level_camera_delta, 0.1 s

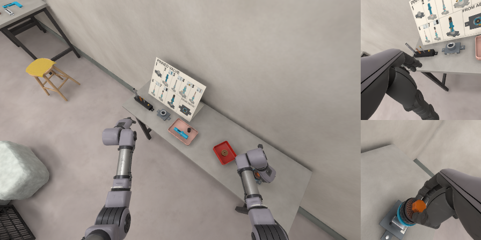R 446 900 125, 0 100 0, 85 0 -52, 25, tips 12 25 124, 22 64 126, 5 66 126, -12 43 56, -28 40 51. L -276 817 339, 0 100 0, 4 0 -100, 96, tips 15 12 123, 26 -105 124, 5 -106 125, -16 -106 122, -40 -102 103. Base. Camera 1034, 0 89 45, 100 0 0

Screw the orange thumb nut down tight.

R500500500500500500501t500500499i500501500m500501500r500500500l500500500 L500500500 B500500500
